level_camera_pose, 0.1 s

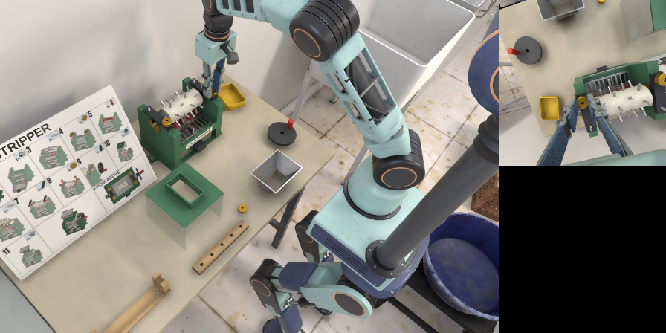R -3 802 871, 0 100 0, -67 0 -75, 23. Base. Camera 1749, 11 80 60, 99 -13 0
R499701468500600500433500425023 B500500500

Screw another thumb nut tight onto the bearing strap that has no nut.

R499701468500600500450500414033
